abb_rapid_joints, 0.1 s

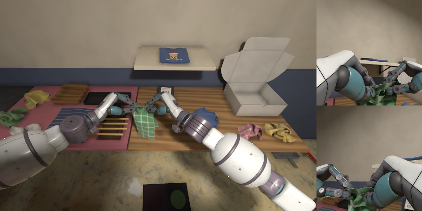R joints 39 37 -43 118 10 -21 70, 660 42 1041, 34 79 -51, 80 4 60, 0, tips 21 46 154, 31 63 155, 6 60 154. L joints 42 60 -48 119 149 7 -53, 654 119 1045, 36 -78 -51, -79 3 -61, 0, tips 21 -46 154, 30 -62 155, 6 -59 154. Torso joints 525. Base. Head 0 43. Camera 165 0 1505, 73 0 -68, 0 -100 0
T_ROB_R: MoveAbsJ [39.3,36.8,-43.3,117.9,10.3,-21.1,70.2], vmax, fine, tool0;
T_ROB_R: g_MoveTo 0.0;
T_ROB_R: Set_thumb [21.0,46.0,153.8];
T_ROB_R: Set_index [30.6,63.3,155.2];
T_ROB_R: Set_middle [6.2,60.0,154.2];
T_ROB_L: MoveAbsJ [42.0,60.3,-47.8,118.6,148.6,7.4,-53.1], vmax, fine, tool0;
T_ROB_L: g_MoveTo 0.0;
T_ROB_L: Set_thumb [21.1,-46.1,154.4];
T_ROB_L: Set_index [30.5,-62.4,154.8];
T_ROB_L: Set_middle [5.7,-59.2,153.7];
Set_torso [524.7];
Set_base [0.0,0.0,0.0];
Set_head [0.0,43.1];

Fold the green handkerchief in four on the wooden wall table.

T_ROB_R: MoveAbsJ [40.0,36.9,-43.4,118.1,11.0,-21.9,70.4], vmax, fine, tool0;
T_ROB_R: Set_thumb [22.5,64.0,147.9];
T_ROB_R: Set_index [29.1,51.2,150.4];
T_ROB_R: Set_middle [6.5,56.7,152.7];
T_ROB_L: MoveAbsJ [42.9,60.7,-48.4,118.5,149.1,7.4,-53.0], vmax, fine, tool0;
T_ROB_L: Set_thumb [22.6,-64.8,148.3];
T_ROB_L: Set_index [29.0,-51.0,150.5];
T_ROB_L: Set_middle [6.2,-55.7,152.3];
Set_head [-0.2,43.1];
